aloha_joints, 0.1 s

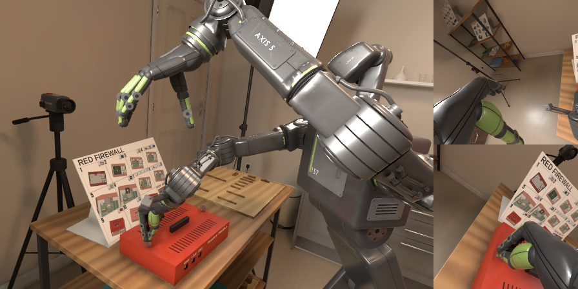R joints 74 8 -83 71 39 -103 109, 581 -64 108, -1 0 -100, 64 -77 -1, 0, tips 16 46 123, 25 51 126, 6 50 125, -10 43 56, -22 41 51. L joints 110 23 -68 72 71 -99 44, 580 123 477, 0 0 -100, -100 0 0, 96, tips 15 12 123, 21 -106 124, 4 -106 125, -13 -107 122, -28 -104 102. Torso joints 442. Base. Camera 599 616 568, -25 -93 -25, -97 23 11
[1.927, 0.402, -1.194, 1.256, 1.232, -1.727, 0.776, 1.00, 0.015, 0.012, 0.123, 0.021, -0.106, 0.124, 0.004, -0.106, 0.125, -0.013, -0.107, 0.122, -0.028, -0.104, 0.102, 1.291, 0.139, -1.443, 1.235, 0.679, -1.792, 1.896, 0.00, 0.016, 0.046, 0.123, 0.025, 0.051, 0.126, 0.006, 0.050, 0.125, -0.010, 0.043, 0.056, -0.022, 0.041, 0.051, 0.442, 0.000, 0.000, 0.000]

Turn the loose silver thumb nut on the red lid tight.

[1.927, 0.405, -1.193, 1.264, 1.232, -1.729, 0.781, 1.00, 0.015, 0.012, 0.123, 0.021, -0.106, 0.124, 0.004, -0.106, 0.125, -0.013, -0.107, 0.122, -0.028, -0.104, 0.102, 1.308, 0.307, -1.500, 1.465, 0.678, -1.549, 1.611, 0.00, 0.016, 0.051, 0.121, 0.023, 0.046, 0.124, 0.006, 0.046, 0.123, -0.010, 0.043, 0.056, -0.022, 0.041, 0.051, 0.442, 0.000, 0.000, 0.000]
